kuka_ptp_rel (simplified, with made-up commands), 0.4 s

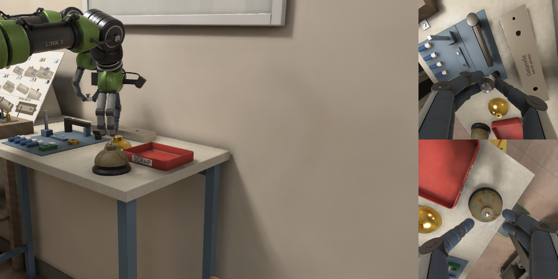R joints -10 0 98 21 -69 144, 499 -116 988, -5 -5 -100, -72 -69 7, 45, tips 0 -31 146, 12 30 146, -12 30 146. L joints 1 17 83 11 -67 162, 616 210 1018, -10 2 -99, 95 -29 -10, 16, tips 0 17 145, 12 -15 146, -12 -16 146. Torso joints 836. Base. Camera 12 -927 1196, 70 68 -24, 70 -71 4

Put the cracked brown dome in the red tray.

R: PTP_REL {A1 -0.29, A2 -0.06, A3 -0.06, A4 -0.20, A5 0.46, A6 0.05}
R: GRIP(45.4)
L: PTP_REL {A1 -0.02, A2 -0.02, A3 -0.09, A4 -0.66, A5 0.39, A6 0.41}
L: GRIP(1.1)
